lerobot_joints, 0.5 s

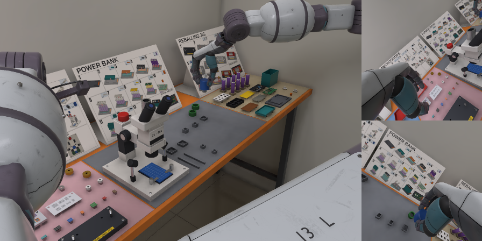R joints 114 55 -89 102 57 -63 54, 825 -269 174, 0 0 -100, 100 0 0, 28, tips 22 34 153, 30 82 154, 5 83 155. L joints 97 75 -64 107 79 -60 12, 726 419 224, 0 0 -100, -94 33 0, 42, tips 21 -27 153, 30 -89 155, 6 -89 154. Torso joints 408. Base. Camera 129 645 608, 59 -66 -47, -75 -66 -2
{"right_j1.pos": 114.4, "right_j2.pos": 55.3, "right_j3.pos": -89.3, "right_j4.pos": 101.6, "right_j5.pos": 57.2, "right_j6.pos": -63.1, "right_j7.pos": 54.4, "right_grip.pos": 24, "right_thumb_x.pos": 21.6, "right_thumb_y.pos": 33.8, "right_thumb_z.pos": 152.8, "right_index_x.pos": 30.2, "right_index_y.pos": 81.6, "right_index_z.pos": 154.1, "right_middle_x.pos": 5.1, "right_middle_y.pos": 83.1, "right_middle_z.pos": 154.5, "left_j1.pos": 97.2, "left_j2.pos": 75.3, "left_j3.pos": -63.8, "left_j4.pos": 106.8, "left_j5.pos": 78.6, "left_j6.pos": -59.8, "left_j7.pos": 12.3, "left_grip.pos": 35, "left_thumb_x.pos": 21.1, "left_thumb_y.pos": -26.8, "left_thumb_z.pos": 153.0, "left_index_x.pos": 30.1, "left_index_y.pos": -88.9, "left_index_z.pos": 154.6, "left_middle_x.pos": 6.0, "left_middle_y.pos": -88.9, "left_middle_z.pos": 154.3, "t1.pos": 407.6, "forward.pos": 0.0, "left.pos": 0.0, "turn_left.pos": 0.0}

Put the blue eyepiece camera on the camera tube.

{"right_j1.pos": 121.7, "right_j2.pos": 52.8, "right_j3.pos": -85.5, "right_j4.pos": 104.0, "right_j5.pos": 64.5, "right_j6.pos": -71.1, "right_j7.pos": 51.3, "right_grip.pos": 11, "right_thumb_x.pos": 23.6, "right_thumb_y.pos": 56.9, "right_thumb_z.pos": 145.9, "right_index_x.pos": 29.3, "right_index_y.pos": 67.1, "right_index_z.pos": 150.1, "right_middle_x.pos": 5.7, "right_middle_y.pos": 73.7, "right_middle_z.pos": 151.6, "left_j1.pos": 97.2, "left_j2.pos": 75.2, "left_j3.pos": -63.8, "left_j4.pos": 106.7, "left_j5.pos": 78.6, "left_j6.pos": -59.8, "left_j7.pos": 12.3, "left_grip.pos": 35, "left_thumb_x.pos": 21.0, "left_thumb_y.pos": -27.0, "left_thumb_z.pos": 153.0, "left_index_x.pos": 30.1, "left_index_y.pos": -88.9, "left_index_z.pos": 154.6, "left_middle_x.pos": 6.0, "left_middle_y.pos": -88.9, "left_middle_z.pos": 154.2, "t1.pos": 407.6, "forward.pos": 0.0, "left.pos": 0.0, "turn_left.pos": 0.0}
